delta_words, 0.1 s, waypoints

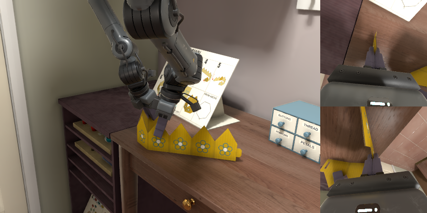R 3 448 970, -26 96 5, -21 0 -98, 5. L -20 449 1122, 34 87 36, 73 0 -69, 4. Base. Camera 521, 1 35 94, 100 -1 0

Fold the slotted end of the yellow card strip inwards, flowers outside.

R left 3 away 2 ccw 3 close 5 L left 26 near 5 cw 7 close 4 B500500500
